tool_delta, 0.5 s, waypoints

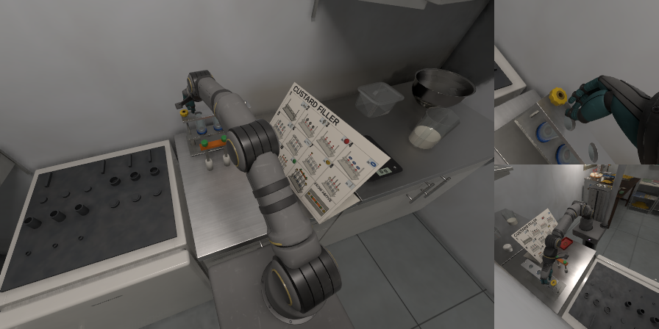R -211 503 671, -8 99 13, -50 -15 85, 7, tips 13 29 105, 20 51 105, 6 46 106. Base. Head -19 52. Camera 690, 0 78 62, 100 0 0

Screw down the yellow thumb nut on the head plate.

R508490498502500500493t500508499i500493501m500495499 B500500500
